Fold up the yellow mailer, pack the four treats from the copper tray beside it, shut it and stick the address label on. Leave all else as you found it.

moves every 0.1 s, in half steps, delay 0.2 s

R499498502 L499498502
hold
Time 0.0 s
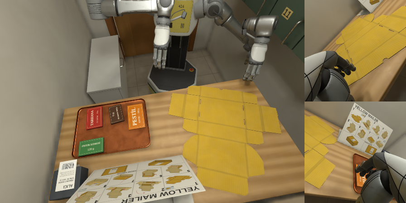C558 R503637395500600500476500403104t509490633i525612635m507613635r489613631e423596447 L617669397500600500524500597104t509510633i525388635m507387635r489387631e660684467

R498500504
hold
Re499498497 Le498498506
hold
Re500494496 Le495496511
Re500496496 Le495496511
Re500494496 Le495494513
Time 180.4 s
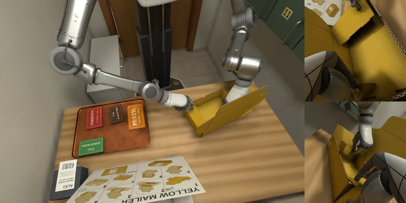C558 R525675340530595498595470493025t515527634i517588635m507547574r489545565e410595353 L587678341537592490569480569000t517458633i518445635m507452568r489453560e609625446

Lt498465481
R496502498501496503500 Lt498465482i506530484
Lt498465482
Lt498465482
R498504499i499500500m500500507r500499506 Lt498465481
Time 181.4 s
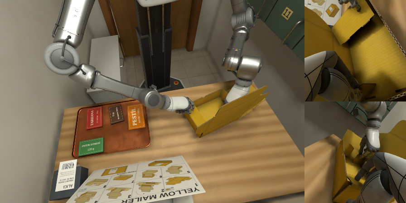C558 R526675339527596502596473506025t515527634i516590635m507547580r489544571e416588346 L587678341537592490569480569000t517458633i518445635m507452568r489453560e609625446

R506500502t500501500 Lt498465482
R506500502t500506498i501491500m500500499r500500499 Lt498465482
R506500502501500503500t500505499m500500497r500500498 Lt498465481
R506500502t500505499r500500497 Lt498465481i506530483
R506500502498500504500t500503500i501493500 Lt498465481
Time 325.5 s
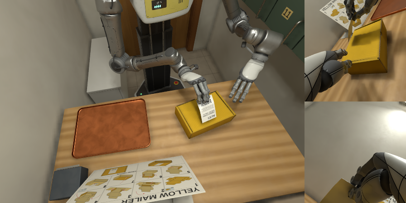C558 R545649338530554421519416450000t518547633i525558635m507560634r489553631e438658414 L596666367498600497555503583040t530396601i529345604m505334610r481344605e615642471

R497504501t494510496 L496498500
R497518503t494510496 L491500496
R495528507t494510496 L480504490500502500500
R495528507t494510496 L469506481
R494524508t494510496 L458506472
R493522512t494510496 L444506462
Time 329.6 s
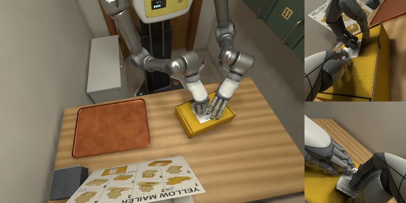C558 R543668342506600495535493407024t515530634i525570636m507571636r489571631e468657417 L569680351494599490556512582037t531393598i529346606m504333608r481345606e598652459

Lt496518517
R500500500 Lm501517515
Lm501517516r502501501
Lt496517517i500499500
Li500499499m501517516
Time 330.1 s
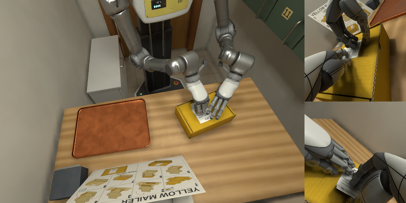C558 R543669342506600495535493407024t515530634i525570636m507571636r489571631e468657417 L569680351494599490556512582037t531393598i530346606m504334609r481345606e598652459

Li499500499
R501500498 Lt495520519
R501500498505500509500e505496476 Lm501518517r501501501
R499502497511502520500e509490445 Lt495520519i500499500
R500502496514502525500e511484425 Lt495521520m501518518
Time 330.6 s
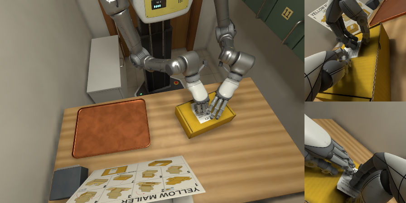C558 R544669342504600496535495407024t515530634i525570636m507571636r489571631e469656416 L569680351494599490556512582038t531393599i529346604m504333609r482344606e598652459

R500502494515500528500e513482421 Lt495522520r500501501
R497504501511500520500i500501500e504486443 Lm501519518
R492510508 Lm502518517
R489514515i500501500e482504497 Lt494523520i500500499m502517516
R486514523e481508503 Lt494523520m502517516r499500501
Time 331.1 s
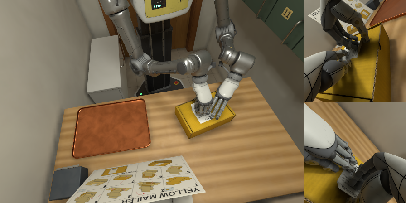C558 R543668342487599505534509407024t515530634i525571635m507571636r489571631e470653401 L569680351493599490556512582039t531394599i529345605m504334610r482345606e598651459

R484514528e481508509 Lt494523521i500500499
R485512531i500498500e481508514 Lt495522519r499499500
R486512535e481506514 Lt495522520i500500501r500499499
R484514539i500492499e479508513 Lm502517515r500501501
R487516531i499485498 Lt494523522r500500499
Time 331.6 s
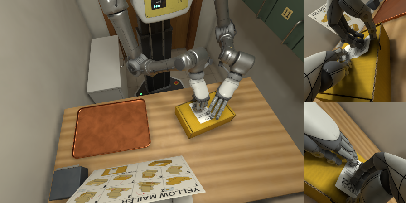C558 R540668348488599504534507406030t515531634i525583637m507571636r489571631e466654402 L569680351494599490556512582040t531396599i529345604m504334610r481344606e598652459

Ri499476497 Lt495521521m502518516
Ri498469496 Lt495520520i500500499
Ri498465494 Lt495519519
Ri498469493 Lt495518517i500500499
Ri499489496 L503528508t496517517
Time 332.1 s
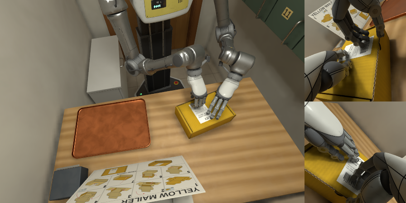C558 R539669352488599504534508406021t515530634i524564634m507571635r489571631e463655404 L569680351493599490556512582039t531395600i529345604m504334610r481344605e598652459

R502504496i500508502 L504500506
R502502490502498501500i501515505e510498502 L507464505515498489500t495519518
R505500483i501514504e514496502 L523446514t496517515
R509500478i501510503m500504502e517494496 L543444526509498493500t497513510m500514511e534482492
R510502476i501511503e516494492 L552454537t502491492m499493494e538482513
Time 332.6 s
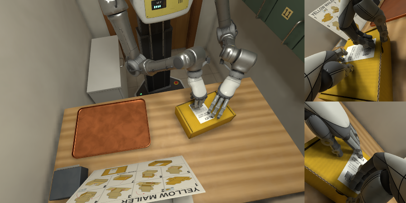C558 R540669349487599506535510407019t515530634i524563633m507569635r489571631e465655404 L572673352497600494555507583047t527411616i529345604m506350624r481344605e601650456

R507504477500498500500i501511503m499503501e516494493 L555470544t504485487m499484486e538482529
R507504477i501512503e513494495 L555482546m499484486
R507504477i502513503m500503501e514494493 L553484544t502491490m499491491
R506506474i502513503e512494492 L549484544m499496496
R507506473i502514503e513494490 L543482548t501497497
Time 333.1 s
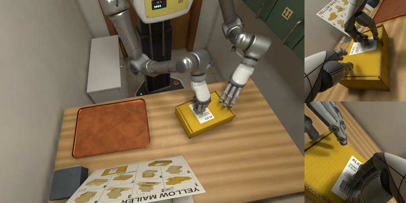C558 R542669343486599506536510407022t515531634i524566634m506571635r489571631e469653401 L586665363498600496555504584041t530398604i529345604m505336612r481344605e610646465

R509506473i502514503e515494491 L540482549
R509508473i502515503e515494491 L539482548
R511508463i501515503e519490486 L526488532
R515508452i501516503m500501500e524486479 L510496513
R517510449i501516503e527486476
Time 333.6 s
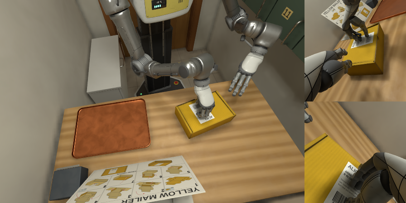C558 R545669336487599506536510407023t515530634i525568634m506572636r489571631e474651398 L596661374498600496555504583040t530395601i529345604m505334610r481344605e616641477

R514510450i502517503e524486478
R509510467i502518504m500499500
R502510486i502519504
Ri502520504
Ri503521504
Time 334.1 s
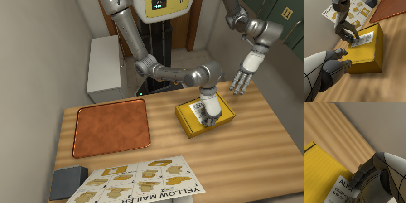C558 R549668327487599506536510407022t515530634i524566634m506571636r489571631e479648393 L597661374498600497555504584040t530395601i529345604m505334610r481344605e616641477

R496510498t500499500i503522503m500501500r500501500 L498498499
R490478498499504502500t499496500i502527502m500504500r500504500 L499490493497488501500
R479438498497506501500t499492500i502532501m500508500r500508500 L500478485495474502500
R453418498494514498500t498490500i499511498m500510500r500510500e481492468 L499470482495466502500
R423424499492522499500t498489500i499496498m500511500r500511500e453498461 L497466486493464501500
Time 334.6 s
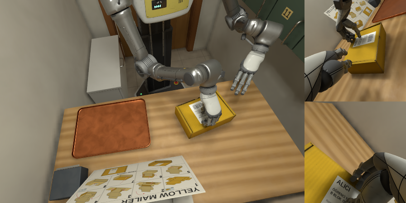C558 R547663326487599505534509406041t515527634i526593637m506575636r489575631e479648392 L597659372497600495547506588040t530395601i529345604m505334610r481344605e614643476

R402440496490528498500t498489500i499494499m500511500r500511500e438504466 L495468485493464501500
R395452493488532497500t498489500i499500500m500511500r500511500 L496470483493464501500
R393460491487534499500t499492500i499503500m500508500r500508500 L498470480494464500500
R397464492487532499500t499495500 L499470480494466500500
R429474494491522501500 L498478488494478500500
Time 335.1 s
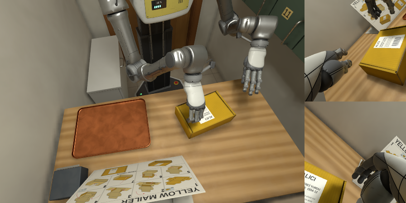C558 R524648324490599498510499400066t512510634i525592636m506592636r489592631e465649386 L597651367498599489516512598040t530395601i529345604m504334610r481344605e604649472

R468488500496510500500 L497492497498490499500
hold
hold
hold
hold
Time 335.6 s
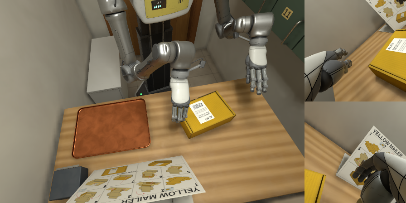C558 R515644323490599495500494400069t512508634i524593635m506593636r489594631e461650387 L597649366499599486505514599040t530395601i529345604m504334610r481344605e601651469

R495498502
hold
hold
hold
hold
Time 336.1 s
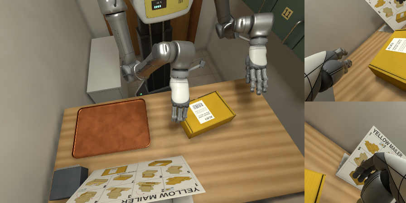C558 R515644323490599495500494400069t512508634i524593635m506593636r489594631e460650387 L597649366499599486505514599040t530395601i529345604m504334610r481344605e601650469

hold
hold
hold
hold
hold
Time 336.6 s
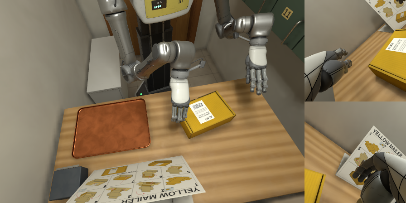C558 R515644323490599495500494400069t512508634i524593635m506593636r489594631e460650387 L597649366499599486505514599040t530395601i529345604m504334610r481344605e601650469

hold
hold
hold
hold
hold
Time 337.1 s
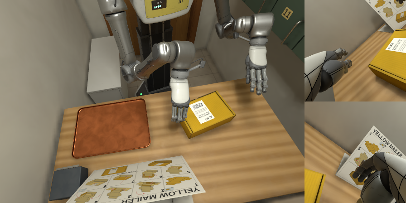C558 R515644323490599495500494400069t512508634i524593635m506593636r489594631e460650387 L597649366499599486505514599040t530395601i529345604m504334610r481344605e601650469

done
